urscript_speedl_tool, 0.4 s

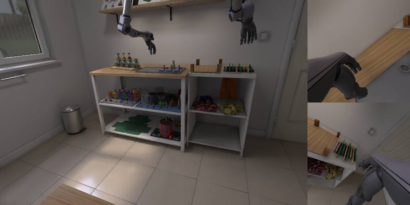R 621 76 1210, 0 100 0, 68 0 73, 96, tips 15 -12 123, 26 105 124, 5 106 125, -16 106 122, -40 102 103. L -20 175 1894, 2 100 -1, -46 0 -89, 50, tips 15 -14 125, 23 -79 126, 5 -79 125, -11 -40 66, -27 -38 59. Base. Camera 1206, -2 37 93, 100 6 0

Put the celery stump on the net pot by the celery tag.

speedl(in_tool([0.000, 0.000, 0.000, 0.00, 0.00, 0.00]), a=5) # right
rq_move(0) # right
set_thumb([0.000, 0.000, 0.000]) # right
set_index([0.000, 0.000, 0.000]) # right
set_middle([0.000, 0.000, 0.000]) # right
set_ring([0.000, 0.000, 0.000]) # right
set_little([0.000, 0.000, 0.000]) # right
speedl(in_tool([0.283, -0.026, 0.051, -0.02, -0.03, 0.73]), a=5) # left
rq_move(122) # left
set_thumb([0.000, 0.000, 0.000]) # left
set_index([0.000, 0.000, 0.000]) # left
set_middle([0.000, 0.000, 0.000]) # left
set_ring([0.000, 0.000, 0.000]) # left
set_little([0.000, 0.000, 0.000]) # left
set_base([0.000, 0.000, 0.000])
